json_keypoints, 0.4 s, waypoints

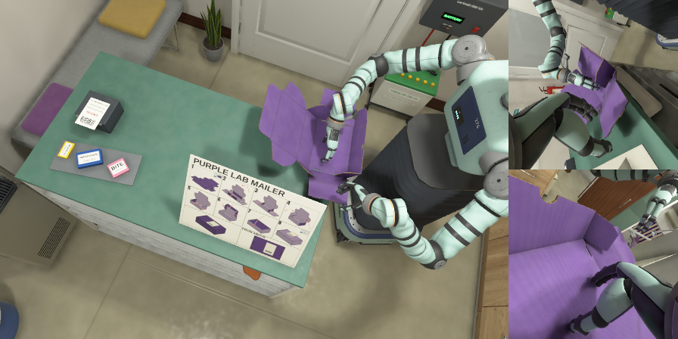R 501 -3 895, 18 -1 -98, 7 100 1, 67, tips 12 -1 104, 17 78 105, 3 79 105. L 496 232 1013, 57 5 -82, 7 99 10, 45, tips 12 -11 105, 18 -68 106, 3 -68 105. Base. Camera 872 575 2101, -8 -38 -92, -100 1 8
{"right": {"points": [479.9, -1.7, 1012.8, 498.2, -46.1, 894.5, 504.5, 40.8, 895.0], "thumb": [12.5, -1.0, 104.3], "index": [17.1, 77.9, 104.8], "middle": [3.5, 79.5, 105.2]}, "left": {"points": [427.6, 226.5, 1111.7, 498.0, 264.2, 1016.4, 493.7, 199.9, 1009.8], "thumb": [12.2, -10.5, 104.7], "index": [18.2, -67.5, 105.8], "middle": [3.4, -68.2, 105.5]}, "base": [0.0, 0.0, 0.000]}

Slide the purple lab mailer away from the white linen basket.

{"right": {"points": [491.3, 23.3, 1004.6, 512.6, -21.5, 886.8, 511.5, 66.6, 886.1], "thumb": [12.8, -0.7, 104.4], "index": [17.9, 81.2, 105.1], "middle": [3.5, 79.7, 105.2]}, "left": {"points": [429.4, 226.7, 1110.5, 499.6, 264.2, 1015.1, 495.3, 199.9, 1008.6], "thumb": [12.3, -10.2, 104.7], "index": [18.2, -67.8, 105.8], "middle": [3.4, -68.4, 105.5]}}
